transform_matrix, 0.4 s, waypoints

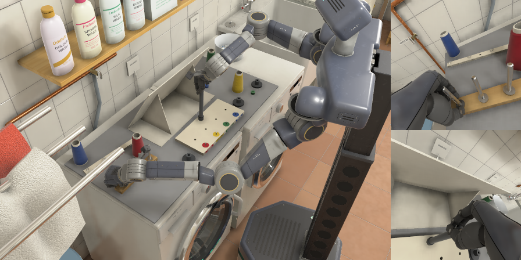R 536 -56 184, 0 0 -100, 70 -71 0, 0, tips 29 49 119, 23 56 125, 6 57 124, -10 43 56, -22 42 51. L 677 406 47, 4 -21 -98, -100 5 -5, 8, tips 15 -30 124, 15 -63 126, 6 -44 74, -10 -41 66, -21 -39 60. Base. Camera 68 1162 1229, 27 -66 -70, -93 -38 0
right matrix: 0.712 0.702 0.000 0.536 0.702 -0.712 -0.004 -0.056 -0.003 0.003 -1.000 0.184; gripper: 0.000; thumb: 0.029 0.049 0.119; index: 0.023 0.056 0.125; middle: 0.006 0.057 0.124; ring: -0.010 0.043 0.056; little: -0.022 0.042 0.051
left matrix: -0.055 -0.998 0.043 0.677 -0.978 0.045 -0.206 0.406 0.203 -0.053 -0.978 0.047; gripper: 0.008; thumb: 0.015 -0.030 0.124; index: 0.015 -0.063 0.126; middle: 0.006 -0.044 0.074; ring: -0.010 -0.041 0.066; little: -0.021 -0.039 0.060
base: 0.000 0.000 0.000

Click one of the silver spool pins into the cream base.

right matrix: 0.706 0.708 -0.009 0.535 0.708 -0.707 0.001 -0.057 -0.006 -0.007 -1.000 0.185; thumb: 0.019 0.062 0.113; index: 0.021 0.045 0.120; middle: 0.006 0.047 0.119; ring: -0.011 0.042 0.056; little: -0.021 0.041 0.052
left matrix: -0.047 -0.998 0.035 0.677 -0.980 0.039 -0.195 0.407 0.194 -0.044 -0.980 0.047; index: 0.015 -0.063 0.125; middle: 0.006 -0.043 0.073; ring: -0.010 -0.040 0.065
base: 0.000 0.000 0.001
